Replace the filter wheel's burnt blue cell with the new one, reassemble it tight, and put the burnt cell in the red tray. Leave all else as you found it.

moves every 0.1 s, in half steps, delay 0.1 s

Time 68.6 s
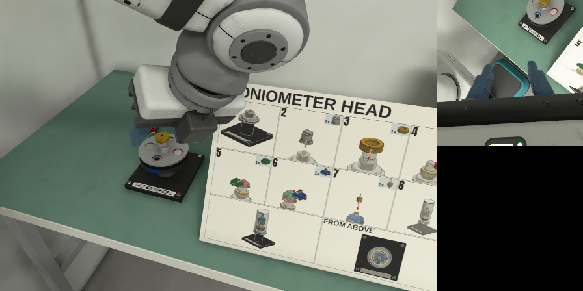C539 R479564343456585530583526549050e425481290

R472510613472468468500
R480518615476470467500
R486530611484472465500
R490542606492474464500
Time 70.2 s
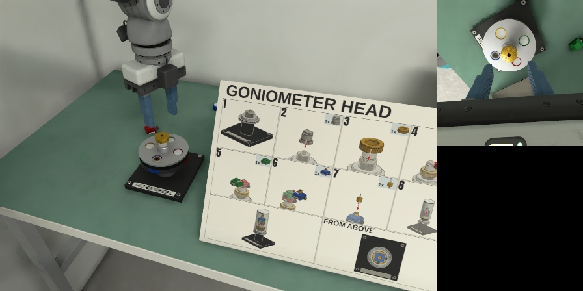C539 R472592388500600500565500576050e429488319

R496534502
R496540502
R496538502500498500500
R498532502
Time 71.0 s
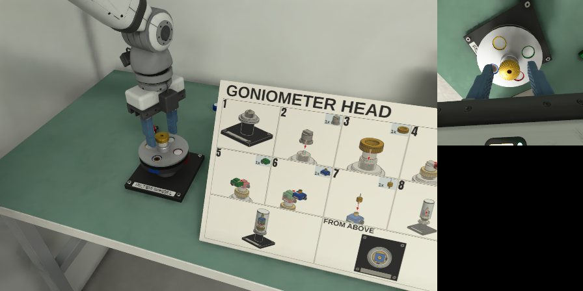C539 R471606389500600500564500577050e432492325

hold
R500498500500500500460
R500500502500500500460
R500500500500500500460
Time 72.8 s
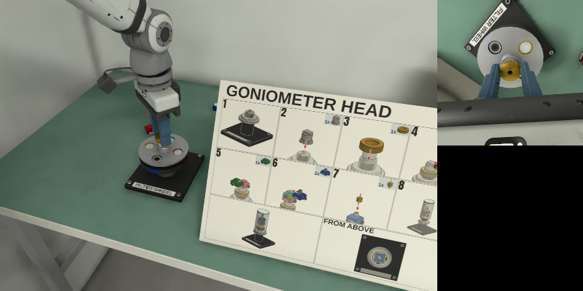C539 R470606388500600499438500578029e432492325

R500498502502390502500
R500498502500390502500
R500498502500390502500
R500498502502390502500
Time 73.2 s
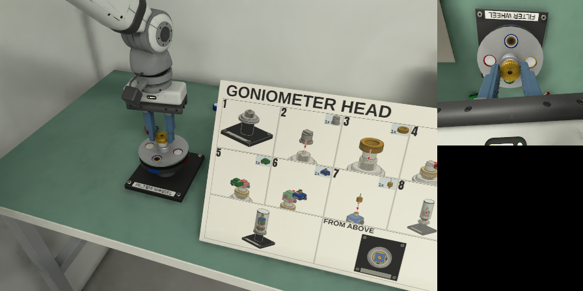C539 R471606388500600499400500507029e432492325

R500498502502390502500
R500498502500390502500
R500498502500390502500
R500498502500390502500
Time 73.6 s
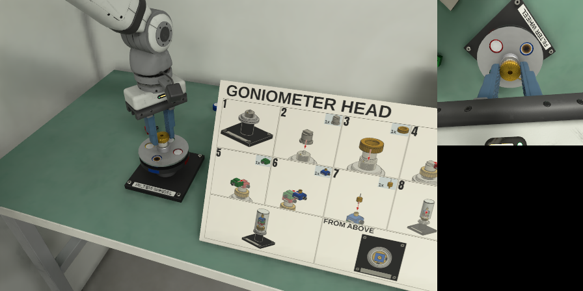C539 R471606388500600500428500431029e432492325

R500498502500390502500
R500498502500390502500
R500498502500390502500
R500498502500390502500
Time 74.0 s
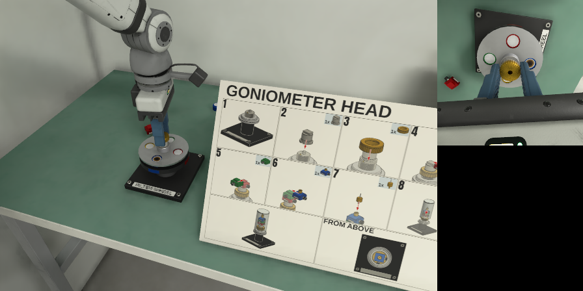C539 R471606388500600500502500400029e432492325

R500498502500398500514
R500498502500436500510
R500498502500486500500
R500498500500546500500
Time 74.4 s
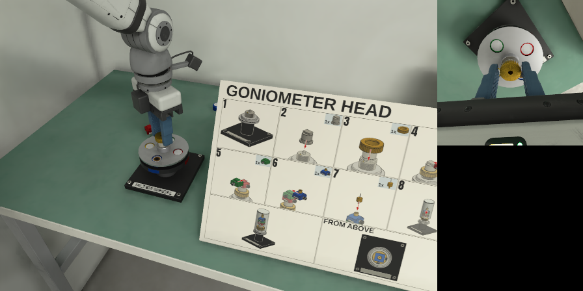C539 R471605389500600500565500424037e432492325

R500498498500592500500
R500500498500612500500
R500500500500616500500
R500500500500616498500
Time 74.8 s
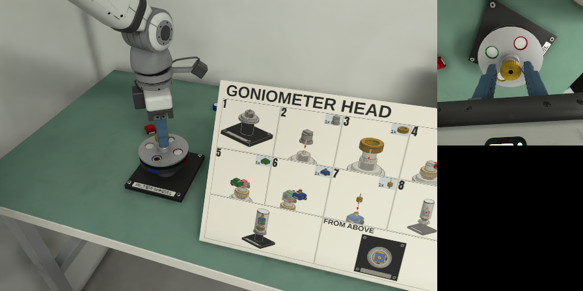C539 R471605389500600500515500401039e432492325

R500500500500616498500
R498500500500616500500
R500500500500616500500
R500500500500616500500
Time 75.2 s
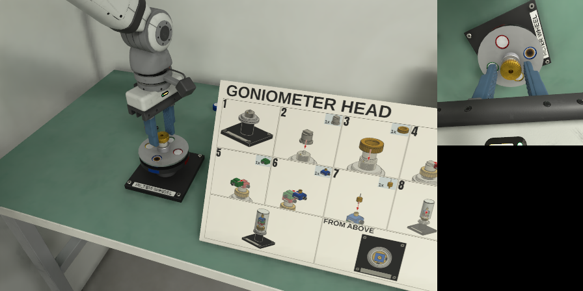C539 R471605389500600500433500425039e432492325

R500498500500616500500
R500498498500616500500
R500500500500616500500
R500500500500616500500
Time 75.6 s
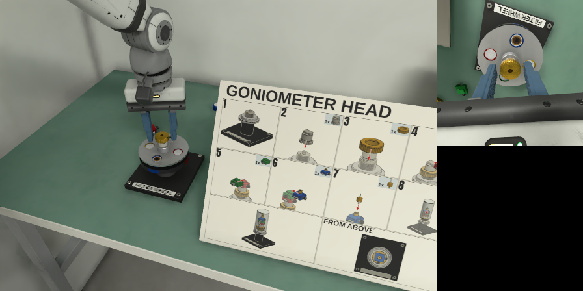C539 R471605389500600500400500503039e432492325

R500500500500616500500
R500500500500616500500
R500500500500616500500
R500500500500616500500
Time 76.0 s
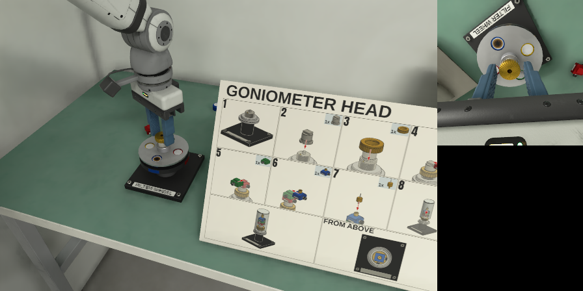C539 R471605389500600500439500579039e432492325

R500498500500616500500
R500498498500616498500
R500500500500616498500
R498500500500616500500
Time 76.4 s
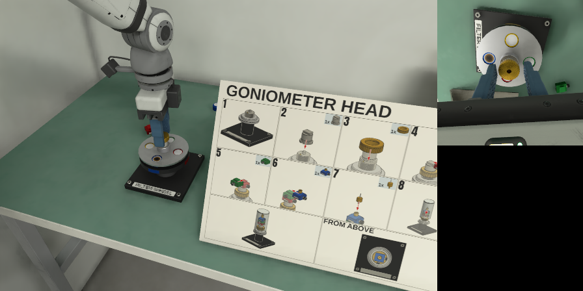C539 R471605389500600500521500598039e432492325

R500500500500616500500
R500500500500616500500
R500500500500616500500
R500500500500616500500
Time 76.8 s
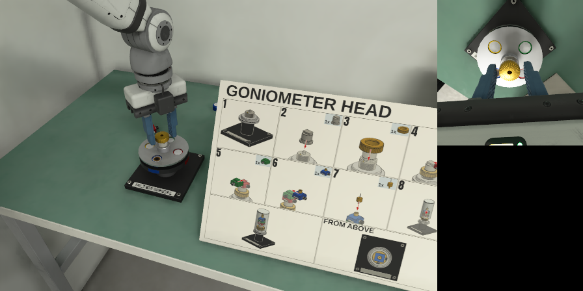C539 R471605389500600500589500546039e432492325

R500498500500608498461
R500498498500568498500
R500500498500524500500
R500500500
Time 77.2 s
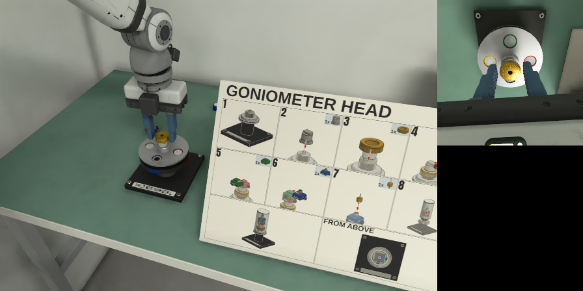C539 R471605389500600500597500475032e432492325

hold
hold
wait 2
R500500500500452500500
R500500500500402500500
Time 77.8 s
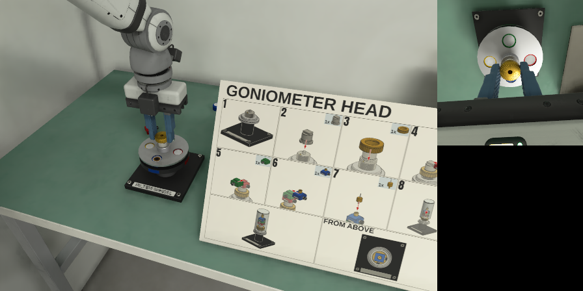C539 R471605389500600500597500474028e432492325

R500500500500386500500
R500500500500384500500
R500500500500384502500
R500500500500384502500
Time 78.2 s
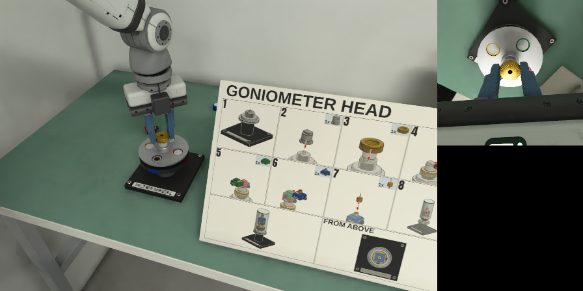C539 R470605389501600500586500551028e431492324

R502500500500384502500
R502500500500384500500
R502500502500384500500
R502500502500384500500
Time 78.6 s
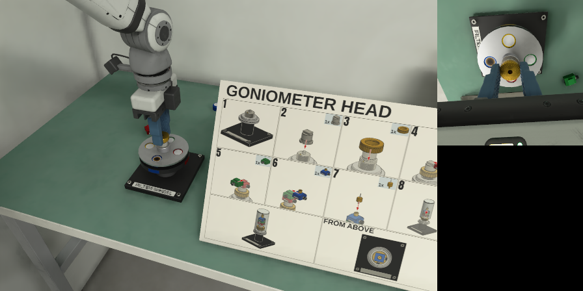C539 R470605388500600500517500599028e432492324

R502500502500382500500
R502500502500382500500
R502500502500384500500
R502500502500384500500
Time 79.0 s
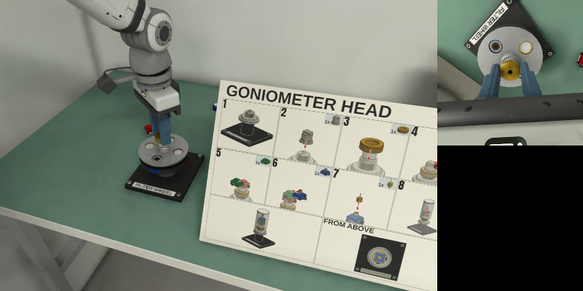C539 R470605388500600500426500568028e432492324

R502500502500384500500
R500500502500384500500
R500500502500384500500
R500500502500384500500
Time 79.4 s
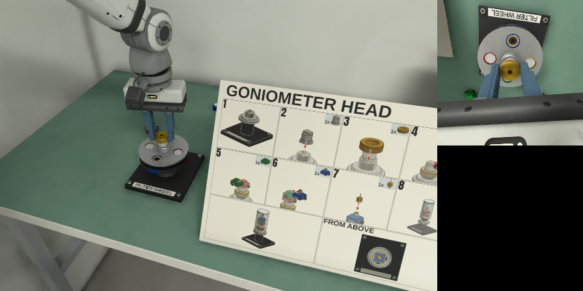C539 R471605388500600500401500487028e432492324

R500500502500384500500
R500500502500384500500
R500500502498384500500
R500500502498384500500
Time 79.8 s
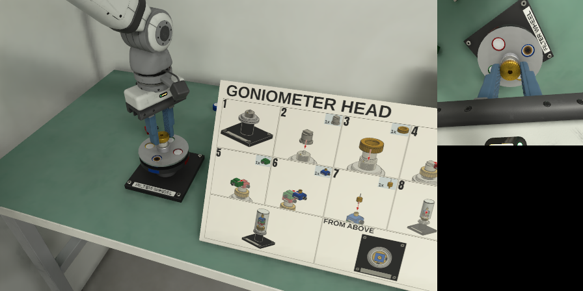C539 R471605388500600500438500422028e432492324

R500500502500382500500
R500500502500382502500
R500500502500384502500
R500500502500392500515
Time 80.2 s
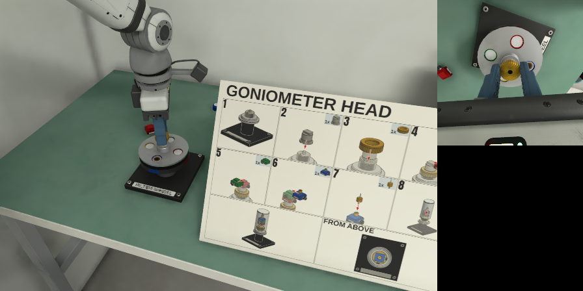C539 R471605388500600500521500402028e432492324

R500500502500432500511
R500500502500484500500
R500500500500546500500
R498500498500592500500
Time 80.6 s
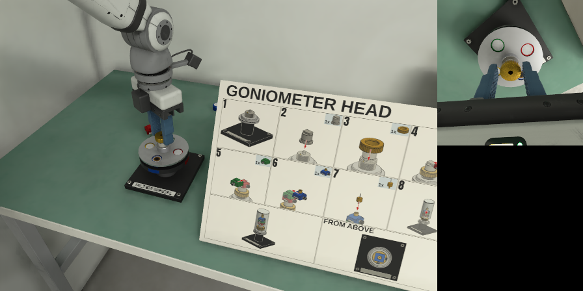C539 R471605389500600500565500424039e432492325

R500500498500612500500
R500500500500616500500
R500500500500618500500
R500498500500616500500
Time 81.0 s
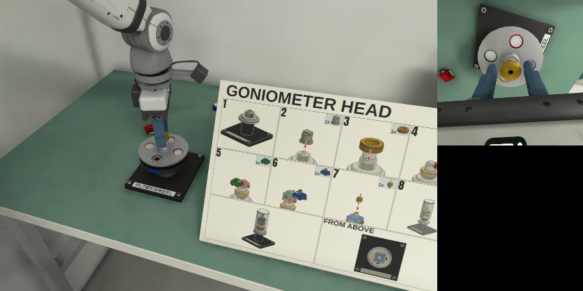C539 R471605389500600500494500400039e432492324

R500498500500616500500
R500500500500616500500
R500500500500616500500
R500500500498616500500
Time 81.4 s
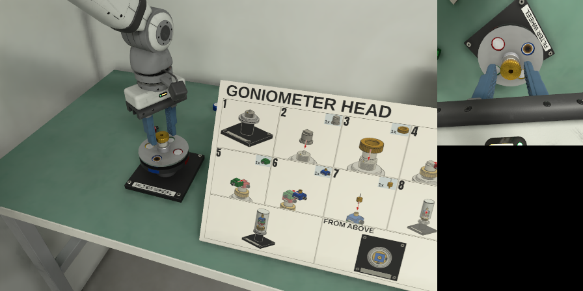C539 R471605389500600501419500441039e432492324

R500500500498616500500
R500500500500616500500
R500500500500616500500
R500498498500616500500
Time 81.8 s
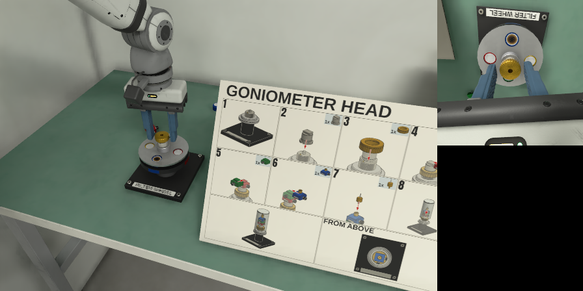C539 R471605389500600500403500525039e432492325

R500500500500616500500
R498500500500616500500
R500500500500616500500
R500500500500616500500
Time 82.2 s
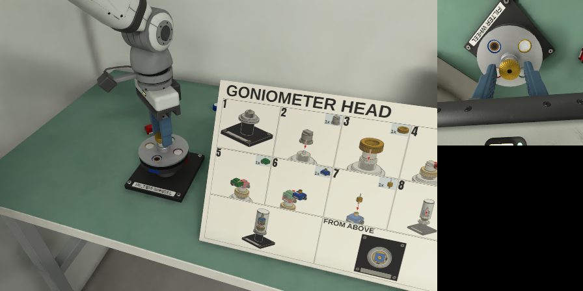C539 R471605389500600500457500590039e432492325

R500498500500616500500
R500498500500616500500
R500500500500616498500
R500500498500616498500
